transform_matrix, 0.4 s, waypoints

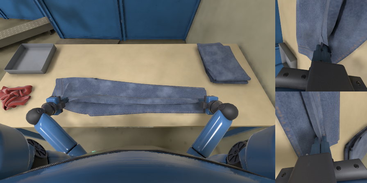R 427 -388 854, 60 1 -80, 80 0 60, 6. L 441 448 852, 72 0 -70, -70 -1 -72, 5. Base. Head 0 60. Camera 97 0 1551, 50 0 -87, 0 -100 0
right matrix: -0.006 0.800 0.599 0.427 1.000 0.003 0.006 -0.388 0.003 0.599 -0.800 0.854; gripper: 0.006
left matrix: 0.005 -0.699 0.715 0.441 -1.000 -0.006 0.001 0.448 0.003 -0.715 -0.699 0.852; gripper: 0.005
base: 0.000 0.000 0.000
head: 0.000 1.049

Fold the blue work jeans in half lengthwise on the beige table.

right matrix: -0.005 0.803 0.595 0.428 1.000 0.003 0.004 -0.389 0.002 0.595 -0.803 0.852; gripper: 0.007
left matrix: 0.006 -0.706 0.709 0.440 -1.000 -0.005 0.003 0.448 0.002 -0.709 -0.706 0.852; gripper: 0.004
head: -0.002 1.049
